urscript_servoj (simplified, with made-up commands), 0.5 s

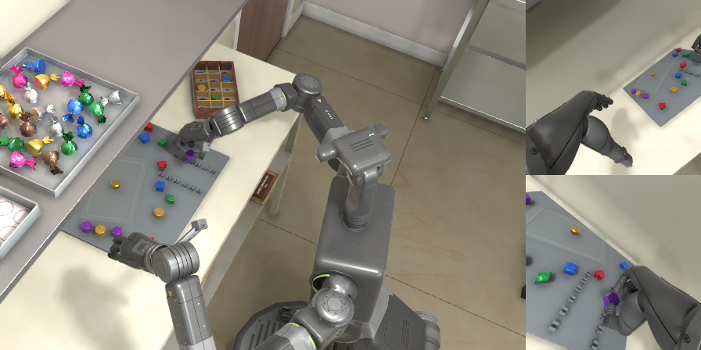R joints 96 56 -80 112 59 -84 67, 535 -246 82, 0 0 -100, 98 -18 0, 11, tips 17 28 106, 17 65 108, 6 44 67, -10 42 59, -22 40 54. L joints 99 58 -49 105 88 -88 30, 495 239 267, 6 -18 -98, -94 33 -11, 96, tips 15 12 123, 21 -106 124, 4 -106 125, -13 -107 122, -28 -104 102. Torso joints 207. Base. Camera 217 907 1495, 5 -63 -77, -96 -24 13
right: servoj([1.6807, 0.9710, -1.3909, 1.9632, 1.0322, -1.4630, 1.1611])
right: rq_move(225)
right: set_thumb([0.017, 0.028, 0.106])
right: set_index([0.017, 0.065, 0.108])
right: set_middle([0.006, 0.044, 0.067])
right: set_ring([-0.010, 0.042, 0.059])
right: set_little([-0.022, 0.040, 0.054])
left: servoj([1.7228, 1.0077, -0.8610, 1.8337, 1.5292, -1.5368, 0.5220])
left: rq_move(0)
left: set_thumb([0.015, 0.012, 0.123])
left: set_index([0.021, -0.106, 0.124])
left: set_middle([0.004, -0.106, 0.125])
left: set_ring([-0.013, -0.107, 0.122])
left: set_little([-0.028, -0.104, 0.102])
set_torso([0.207])
set_base([0.000, 0.000, 0.0000])

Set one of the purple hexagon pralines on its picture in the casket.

right: servoj([1.6781, 1.1699, -1.3929, 1.8186, 1.0599, -1.3704, 1.0007])
right: rq_move(233)
right: set_thumb([0.017, 0.029, 0.105])
right: set_index([0.018, 0.062, 0.107])
right: set_middle([0.006, 0.044, 0.066])
right: set_ring([-0.011, 0.042, 0.059])
right: set_little([-0.021, 0.040, 0.053])
left: servoj([1.7215, 1.0076, -0.8622, 1.8335, 1.5280, -1.5359, 0.5213])
set_base([0.000, 0.000, 0.0002])
